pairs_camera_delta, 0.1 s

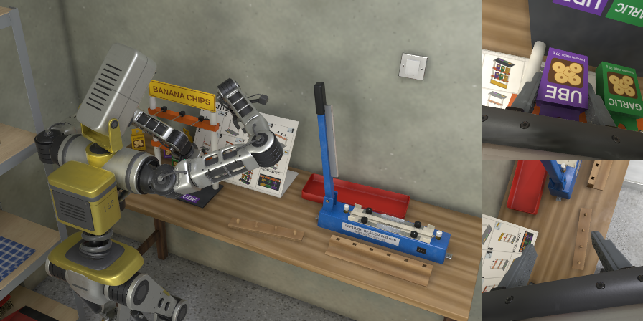R 66 -71 1849, 50 72 49, 4 54 -84, 79. L -169 22 2125, 25 44 86, -88 -26 39, 55. Base. Camera 1294, 0 -84 -54

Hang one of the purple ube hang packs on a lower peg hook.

R: position x=+0 y=+0 z=+0 | L: position x=+5 y=-1 z=+10 rotation rx=+0.1 ry=+0.1 rz=+0.0 grip=-3 | base forward=+0 left=+0 turn_left=+0.0
